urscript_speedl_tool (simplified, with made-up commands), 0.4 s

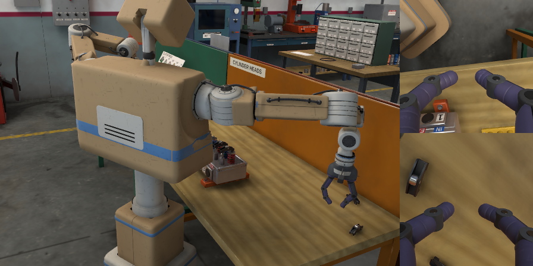R 480 667 1081, -1 100 0, -89 -1 45, 26, tips 0 -22 146, 0 21 147. L -285 548 1557, 0 100 0, -35 0 94, 18, tips 0 18 146, 0 -17 146. Base. Camera 750, 1 37 93, 100 -3 0

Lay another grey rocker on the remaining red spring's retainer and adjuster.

right: speedl(in_tool([0.036, -0.177, 0.072, 0.01, -0.01, 0.90]), a=5)
right: rq_move(202)
right: set_thumb([0.000, 0.000, 0.000])
right: set_index([0.000, 0.000, 0.000])
left: speedl(in_tool([-0.001, 0.000, 0.000, 0.00, 0.00, 0.00]), a=5)
left: rq_move(218)
left: set_thumb([0.000, 0.000, 0.000])
left: set_index([0.000, 0.000, 0.000])
set_base([0.000, 0.000, 0.000])
